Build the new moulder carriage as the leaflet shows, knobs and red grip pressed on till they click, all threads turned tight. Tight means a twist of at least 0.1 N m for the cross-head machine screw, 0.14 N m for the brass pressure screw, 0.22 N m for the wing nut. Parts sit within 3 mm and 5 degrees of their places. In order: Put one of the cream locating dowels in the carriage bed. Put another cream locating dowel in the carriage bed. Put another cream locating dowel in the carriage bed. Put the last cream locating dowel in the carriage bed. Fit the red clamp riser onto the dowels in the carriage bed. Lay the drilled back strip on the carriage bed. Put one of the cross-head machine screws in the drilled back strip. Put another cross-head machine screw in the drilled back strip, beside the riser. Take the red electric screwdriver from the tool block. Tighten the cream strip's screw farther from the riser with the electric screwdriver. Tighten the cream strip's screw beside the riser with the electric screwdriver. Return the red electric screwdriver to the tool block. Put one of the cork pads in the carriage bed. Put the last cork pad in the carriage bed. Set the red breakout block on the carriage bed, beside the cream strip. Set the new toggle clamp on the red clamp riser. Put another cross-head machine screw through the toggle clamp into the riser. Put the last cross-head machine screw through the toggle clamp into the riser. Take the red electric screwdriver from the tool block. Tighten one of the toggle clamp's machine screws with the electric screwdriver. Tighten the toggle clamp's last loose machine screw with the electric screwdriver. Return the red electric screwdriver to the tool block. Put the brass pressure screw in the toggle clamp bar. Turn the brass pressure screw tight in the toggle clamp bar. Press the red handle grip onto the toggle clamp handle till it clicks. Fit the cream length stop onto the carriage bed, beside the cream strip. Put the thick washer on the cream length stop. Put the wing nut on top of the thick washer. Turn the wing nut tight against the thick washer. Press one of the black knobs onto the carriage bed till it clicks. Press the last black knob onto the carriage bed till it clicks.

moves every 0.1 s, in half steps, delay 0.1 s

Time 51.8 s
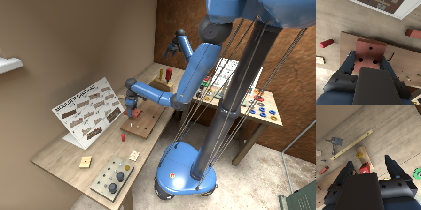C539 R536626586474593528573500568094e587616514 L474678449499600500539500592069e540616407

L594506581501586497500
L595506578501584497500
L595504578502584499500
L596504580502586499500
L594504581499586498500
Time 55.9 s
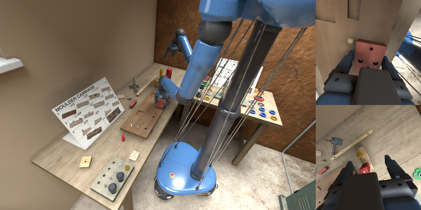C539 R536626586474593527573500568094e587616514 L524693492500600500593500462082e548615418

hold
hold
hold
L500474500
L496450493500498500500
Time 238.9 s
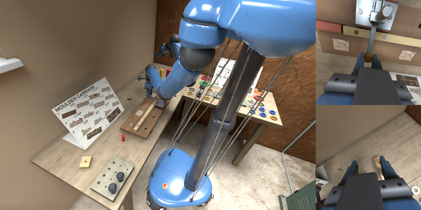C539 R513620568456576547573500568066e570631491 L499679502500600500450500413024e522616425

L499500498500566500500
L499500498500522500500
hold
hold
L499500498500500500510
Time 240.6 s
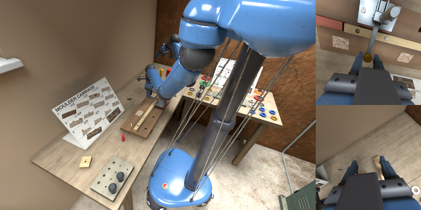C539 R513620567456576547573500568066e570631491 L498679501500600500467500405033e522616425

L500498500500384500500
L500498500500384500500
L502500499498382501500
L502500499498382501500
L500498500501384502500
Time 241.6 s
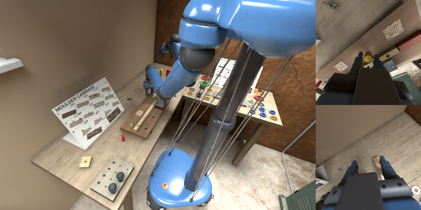C539 R513620567456576547573500568066e570631491 L498679502500600500590500544033e522616426

L499498498500384500500
L500498500500384500500
L500500500500384500500
L500500500500384500500
L500500500501384502500
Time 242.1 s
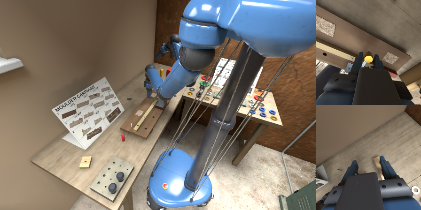C539 R513620567456576547573500568066e570631491 L498679501500600500499500600033e522616426

L500498500501384502500
L502498499500382500500
L502500499500382500500
L500500500500384500500
L500500500501392502467
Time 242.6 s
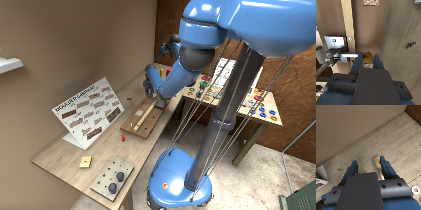C539 R513620567456576547573500568066e570631491 L498679501500600499409500542033e522616426

L500498500501434502500
L500498500500478500500
L500500500
hold
hold
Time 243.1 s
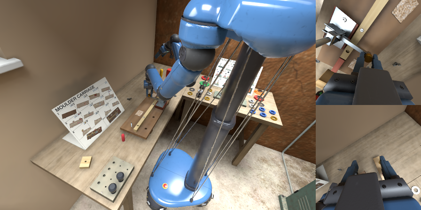C539 R513620567456576547573500568066e570631491 L498678502500600499400500491025e522615426

L500500500500508500500
L500500500500550500500
L500500500500594500500
L500500500500612500500
L502500499500616500500
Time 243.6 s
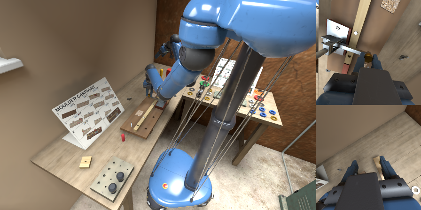C539 R513620567456576547573500568066e570631491 L498678502500600500404500529024e522616426

L502500499499618498500
L502500499499616498500
L502500499499616498500
L501500497499616498500
L501500497499616498500
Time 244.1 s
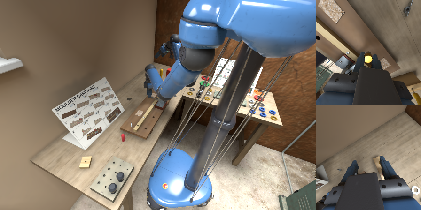C539 R513620567456576547573500568066e570631491 L498678502500600500473500596024e522616426

L503500496498616501500
L503500496498618501500
L503500496497618499500
L503500496497616499500
L502500495498616501500
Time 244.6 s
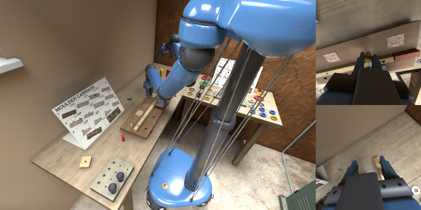C539 R513620568456576547573500568066e570631491 L498678502500600501582500557024e522616425

L500500496498616501500
L500500496496616502500
L500500496498616501500
L500500496498616501500
L500500496498616501500
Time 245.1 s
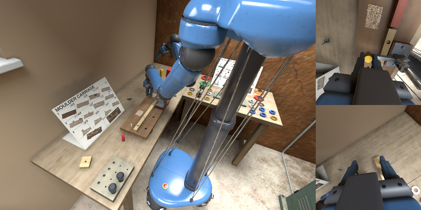C539 R513620568456576547573500568066e570631491 L498678502500600501587500451024e522616426

L498500496498616501500
L498500496498616501500
L498500496498616501500
L498500496498618501500
L498500496500618500500
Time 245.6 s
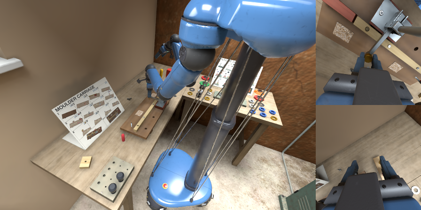C539 R513620567456576547573500568066e570631491 L499679502500600500493500400024e522616426

L499500498500616500500
L499500498498608501500
L499500498500566500500
L499500498500522500500
hold
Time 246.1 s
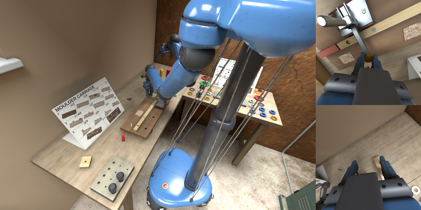C539 R513620567456576547573500568066e570631491 L498679502500600500414500448024e522616426

hold
L499500498500500500510
L499500498500500500509
hold
hold
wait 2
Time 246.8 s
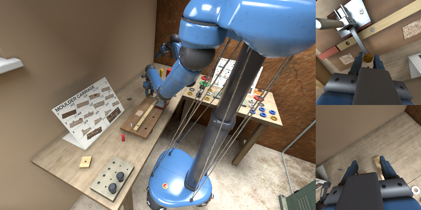C539 R513620567456576547573500568066e570631491 L498679501500600500413500450033e522616425

L500498500501492502500
L501498502501450502500
L501500502500406500500
L500500500500388500500
L500500500500384500500
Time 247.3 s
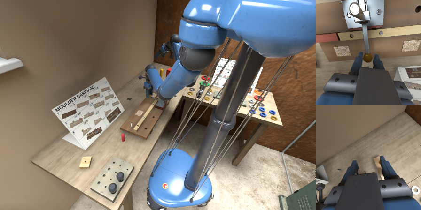C539 R513620567456576547573500568066e570631491 L498679502500600500447500415033e522616425

L500500500500382500500
L500498500500382500500
L500498500500384500500
L500498500500384500500
L500500500500384500500
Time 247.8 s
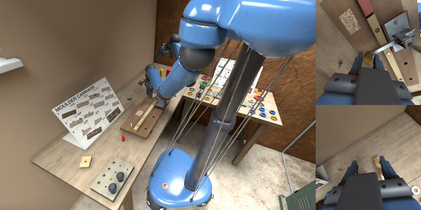C539 R513620567456576547573500568066e570631491 L498679502500600500554500416033e522616426

L500500500501384502500
L500500500501384502500
L502498499500384500500
L502498499500384500500
L500500500500384500500
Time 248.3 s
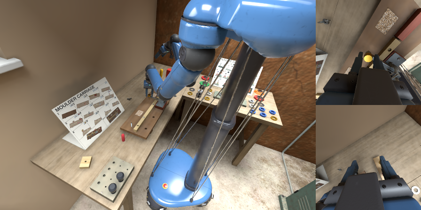C539 R513620567456576547573500568066e570631491 L498679502500600500599500512033e522616426

L500500500500382500500
L499498498500384500500
L499498498502384499500
L500500500501384502500
L500500500500384500500
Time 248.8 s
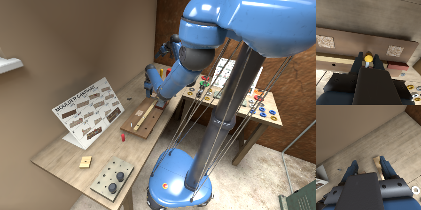C539 R513620567456576547573500568066e570631491 L498678501500600500532500595033e522616425

L500500500500384500500
L500500500500382500500
L502498499501384502500
L500498500501384502500
L500500500500384500500
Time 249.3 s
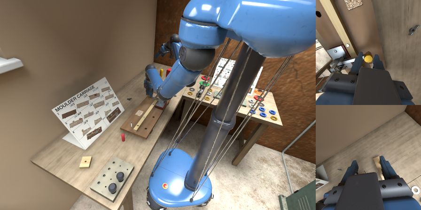C539 R513620567456576547573500568066e570631491 L498678501500600500429500570033e522616426

L500500500500382500500
L500500500501392502467
L500498500501434502500
L502498499500478500500
hold
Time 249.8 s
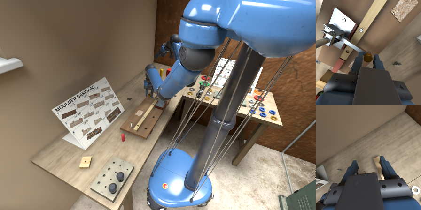C539 R513620567456576547573500568066e570631491 L498678502500600500400500491027e522616426

hold
hold
L499500498500508500500
L499500498500550500500
L500500500500594500500
L500500500500612500500
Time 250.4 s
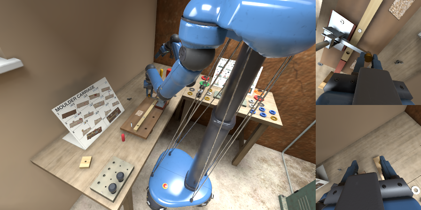C539 R513620568456576547573500568066e570631491 L498678502500600500400500508024e522616426

L502500499499616498500
L502500499499616498500
L502500499500616500500
L501500497499618498500
L501500497497618499500
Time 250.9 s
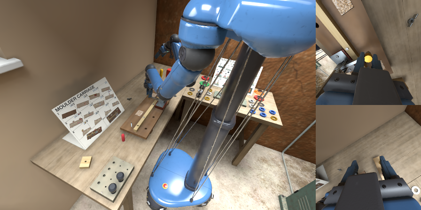C539 R513620568456576547573500568066e570631491 L498678502499600500462499593024e522616425

L501500497498616501500
L501500497498616501500
L501500497497616499500
L501500497497616499500
L501500497498616501500
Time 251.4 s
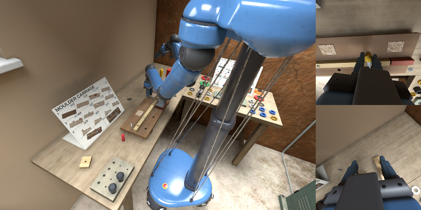C539 R513620568456576547573500568066e570631491 L498678502500600500567500574024e522616426

L500500496498616501500
L500500496498616501500
L500500496498616501500
L500500496498618501500
L500500496498618501500
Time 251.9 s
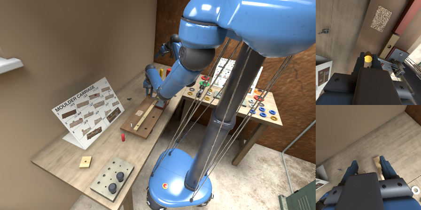C539 R513620568456576547573500568066e570631491 L498679502500600500596500471024e522616426

L500500496498616501500
L498500496498616501500
L498500496500616500500
L498500496500616500500
L498500496498616501500
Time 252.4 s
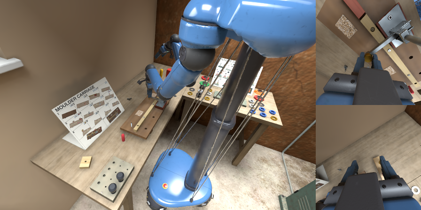C539 R513620568456576547573500568066e570631491 L498679502500600500515500401024e522616426

L499500498500616500500
L499500498500616500500
L499500498500608500500
L499500498500566500500
L499500498500522500500
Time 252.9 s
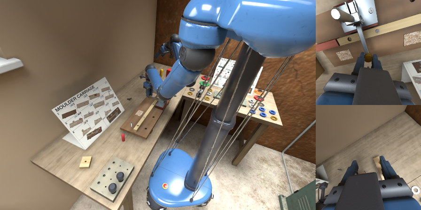C539 R513620567456576547573500568066e570631491 L498679502500600500419500442024e522616426

hold
hold
L499500498500500500510
L499500498500500500509
hold
hold
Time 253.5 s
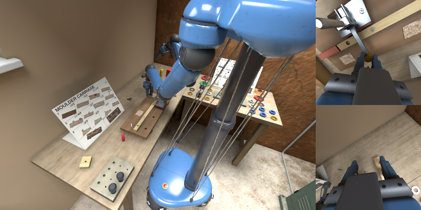C539 R513620568456576547573500568066e570631491 L498679502500600500413500450024e522616426

L500500500500492500500
L501498502501450502500
L501498502501406502500
L500500500500388500500
L500500500500384500500
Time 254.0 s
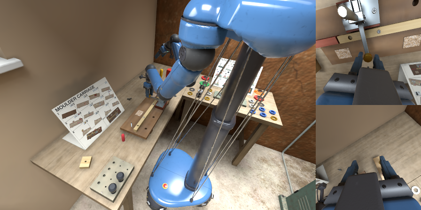C539 R513620567456576547573500568066e570631491 L498679502500600500438500422033e522616425

L500498500500384500500
L500498500500384500500
L500498500500384500500
L500500500500384500500
L500500500501384502500
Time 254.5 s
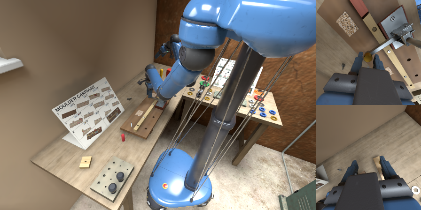C539 R513620567456576547573500568066e570631491 L498679502500600500544500410033e522616426

L500500500501384502500
L502500499500384500500
L501500497500382500500
L500498500500382500500
L500498500500384500500
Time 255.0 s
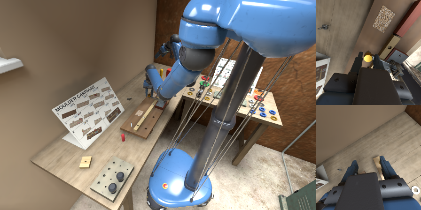C539 R513620567456576547573500568066e570631491 L498679501500600500600500501033e522616426

L500498500500384500500
L500500500501384502500
L500500500501384502500
L502500499502384499500
L500498500502384499500
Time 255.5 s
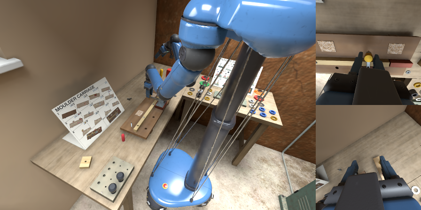C539 R513620567456576547573500568066e570631491 L498679502499600499542501591033e522616426

L499498498500384500500
L500500500500384500500
L500500500500382500500
L500498500501384502500
L500498500501384502500
